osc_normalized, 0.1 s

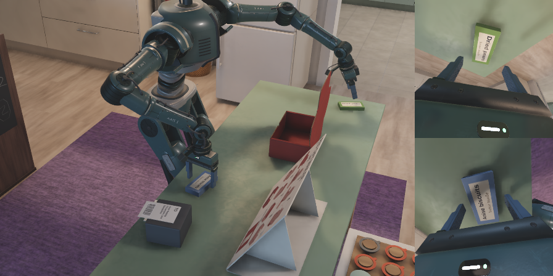R 277 -406 809, 0 1 -100, -99 15 0, 88. L 645 412 863, 32 14 -94, -39 92 1, 88. Base. Camera 842 -1604 1812, -35 77 -53, 91 42 0

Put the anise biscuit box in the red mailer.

[-0.002, 0.005, -0.021, 0.000, -0.001, -0.007, 0.12, 0.000, 0.000, 0.000, 0.000, 0.000, 0.000, -0.61, 0.000, 0.000, 0.000]
